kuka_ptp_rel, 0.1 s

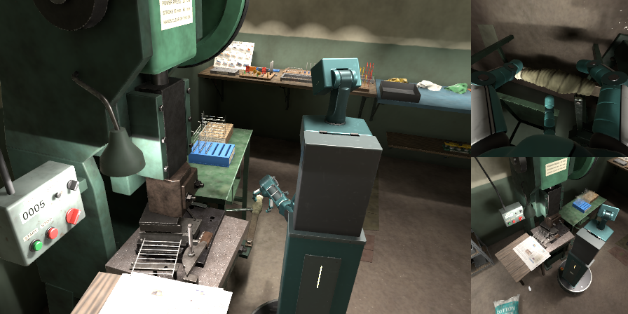R joints -31 16 81 -38 -61 -102, 542 213 651, 29 22 -93, -83 54 -14, 91, tips 0 -58 153, 50 29 152, -39 23 152. Torso joints 545. Base. Camera -1004 189 1754, 87 11 -47, 13 -99 3

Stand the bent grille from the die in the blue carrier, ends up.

PTP_REL {A1 -0.03, A2 0.10, A3 -0.21, A4 -0.06, A5 0.04, A6 0.08}
GRIP(98.0)
